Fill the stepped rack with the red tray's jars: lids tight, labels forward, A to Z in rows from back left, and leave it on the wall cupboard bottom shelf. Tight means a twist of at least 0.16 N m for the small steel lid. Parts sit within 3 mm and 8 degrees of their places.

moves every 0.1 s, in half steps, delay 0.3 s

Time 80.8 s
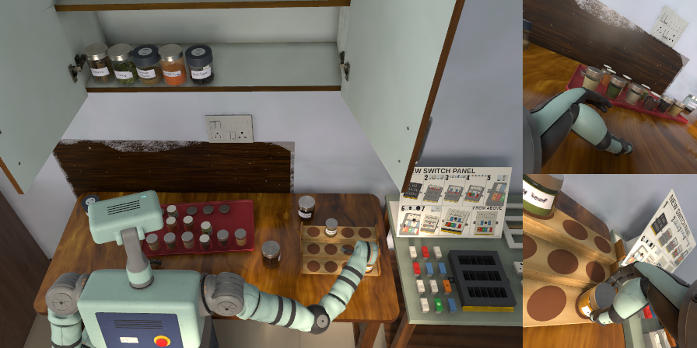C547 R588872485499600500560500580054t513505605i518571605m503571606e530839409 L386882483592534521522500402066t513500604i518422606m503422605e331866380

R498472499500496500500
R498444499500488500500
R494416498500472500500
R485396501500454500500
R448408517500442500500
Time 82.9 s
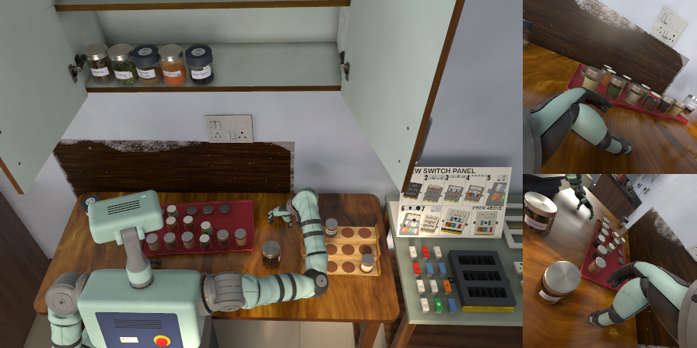C547 R505847509501600500408501538058t513504605i518574605m503574606e530829438 L386882483592534521522500402066t513500604i518422606m503422605e331866380

R367494513501432503500e426496598
R368496511501432503500e417494593
R369494507502434501500e407486589
R368496503502434501500e401478583
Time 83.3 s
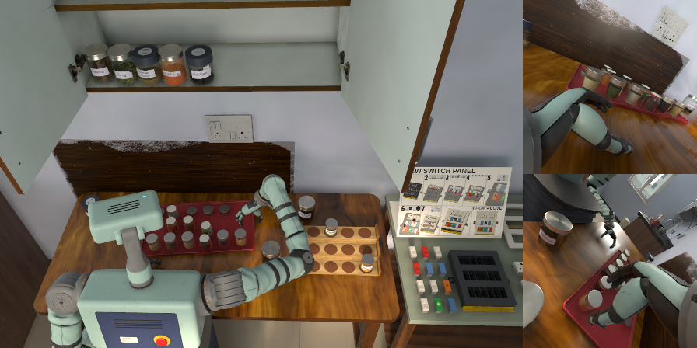C547 R473847514500600499402500481058t513504605i518574605m503574606e519829459 L386882483592534521522500402066t513500604i518422606m503422605e331866380

R369496501501434503500e397462576
R370496499499434502500e389450569
R372500498502434501500e377450559
R391526500502438501500e378470538
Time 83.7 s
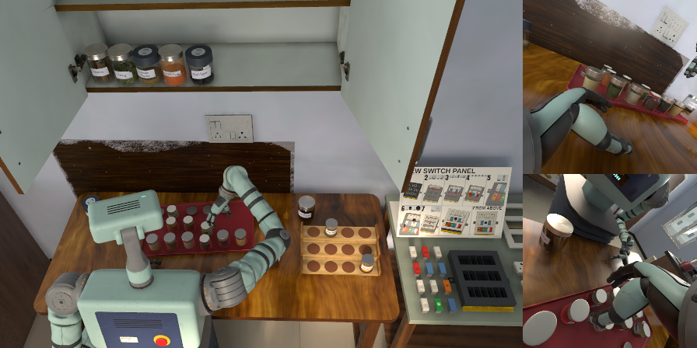C547 R444847516500600500424500435058t513504605i518574605m503574606e499826478 L386882483592534521522500402066t513500604i518422606m503422605e331866380

R416552500501444503500e391488519
R454560498501458503500e425506505
R486552498504476501500e463516496
R501530498504488501500e486512498
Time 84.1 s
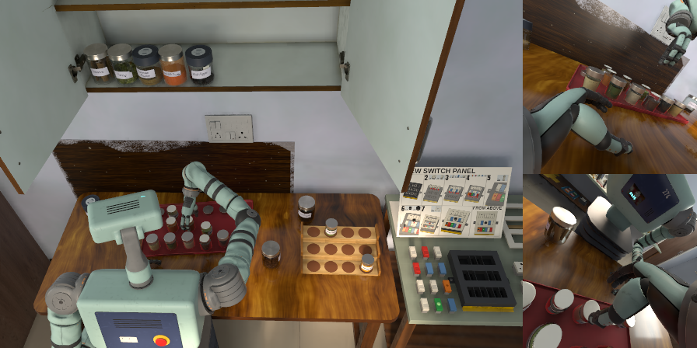C547 R417850516501600499466499406058t513504605i518574605m503574606e473816491 L385882483592534521522500402066t513500604i518422606m503422605e331866380

Re496506499
hold
R501496498
R501500498500502500500
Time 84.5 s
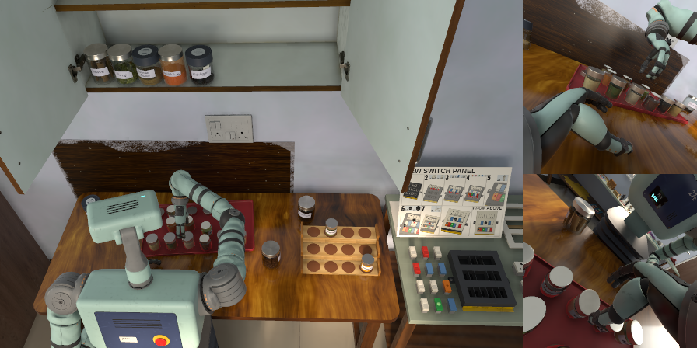C547 R411861516500600500488500401058t513504605i518574605m503574606e463817491 L385882483592534521522500402066t513500604i518422606m503422605e331866380

R503512499500512500500
R503524497500522500500t500503500i500497500m500497500
R503534497500522500500t500505500i500495500m500495500
R503536497500520500500t500505500i500495500
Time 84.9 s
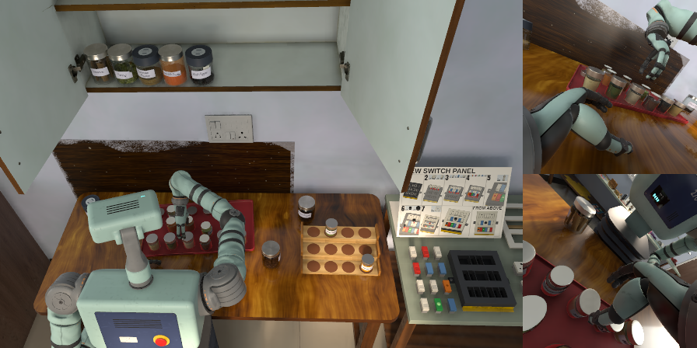C547 R411861517500600500487500401058t513504605i518574605m503574606e463818491 L385882483592534521522500402066t513500604i518422606m503422605e331866380

R503532497t500505500i500495500m500495500
R503524499t499504500i500495500m500495500
R501512498t499504500i500495500m500495500
Rt500504500i499500500m500494500
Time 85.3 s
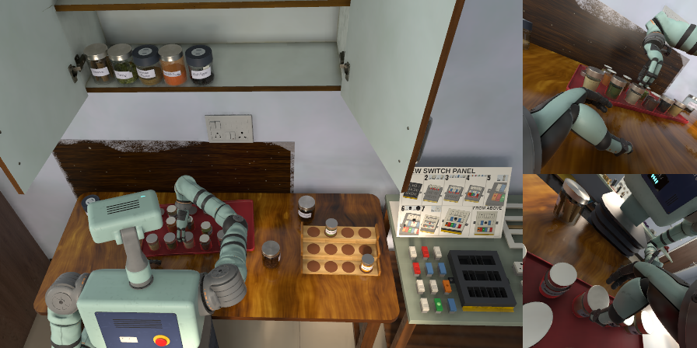C547 R411868516500600500474500404052t513507605i518571605m503571606e465825489 L385882483592534521522500402066t513500604i518422606m503422605e331866380

Rt500501500i500499500m500499500
Rt500505499i500497499m500499499
Rt500510499i500493499m500497499
Rt501513499i500492499m500496499
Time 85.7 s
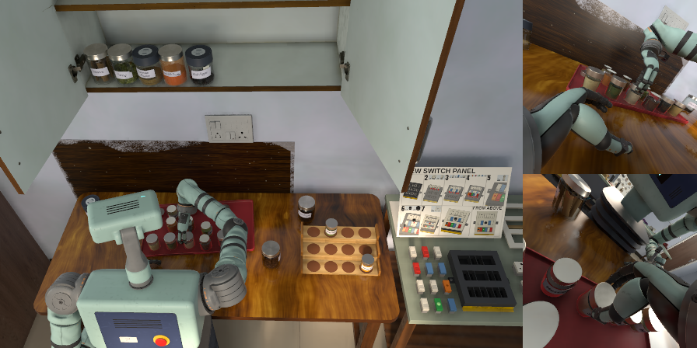C547 R411872516500600500471500404043t513510605i518566605m503566606e465827488 L385882483592534521522500402066t513500604i518422606m503422605e331866380

hold
Rt501513498i499491499m500494499
R501494498500502500500
R501480498500504500500
R501460498502508501500m501495499
R501432498502520501500
R501406496500534500500
R505388497497550501500
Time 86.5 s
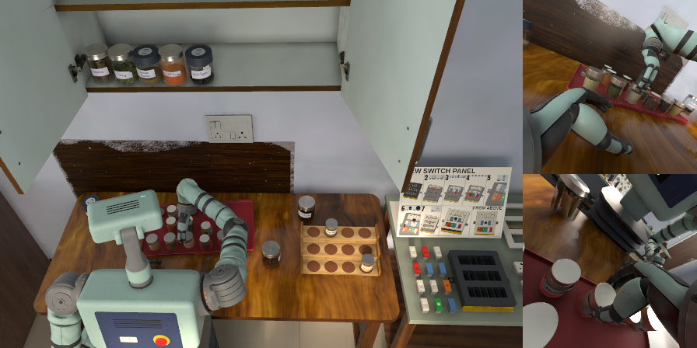C547 R411871516500600500469500405041t513512604i517565605m503565605e465826488 L385882483592534521522500402066t513500604i518422606m503422605e331866380

R515382499497562501500
R556408497500566500500
R596444496499566502500
R619472497497568501500e627508441
